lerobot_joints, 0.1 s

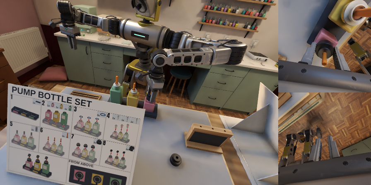R joints 94 88 -73 126 -77 107 -140, 300 -360 223, 0 0 -100, -1 -100 0, 18. L joints 109 58 -112 126 -86 80 -166, 353 214 127, 1 0 -100, -79 -62 0, 43. Torso joints 383. Base. Camera 837 343 533, -73 -30 -62, -45 88 11
{"right_j1.pos": 94.2, "right_j2.pos": 88.5, "right_j3.pos": -73.3, "right_j4.pos": 126.0, "right_j5.pos": -77.1, "right_j6.pos": 106.9, "right_j7.pos": -139.8, "right_grip.pos": 16, "left_j1.pos": 108.7, "left_j2.pos": 57.9, "left_j3.pos": -111.7, "left_j4.pos": 126.0, "left_j5.pos": -85.6, "left_j6.pos": 79.6, "left_j7.pos": -166.1, "left_grip.pos": 39, "t1.pos": 383.4, "forward.pos": 0.0, "left.pos": 0.0, "turn_left.pos": 0.0}

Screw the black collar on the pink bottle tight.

{"right_j1.pos": 94.2, "right_j2.pos": 88.5, "right_j3.pos": -73.3, "right_j4.pos": 126.0, "right_j5.pos": -77.1, "right_j6.pos": 106.9, "right_j7.pos": -139.8, "right_grip.pos": 16, "left_j1.pos": 108.7, "left_j2.pos": 57.9, "left_j3.pos": -111.7, "left_j4.pos": 126.0, "left_j5.pos": -85.6, "left_j6.pos": 79.6, "left_j7.pos": -166.1, "left_grip.pos": 53, "t1.pos": 383.4, "forward.pos": 0.0, "left.pos": 0.0, "turn_left.pos": 0.0}
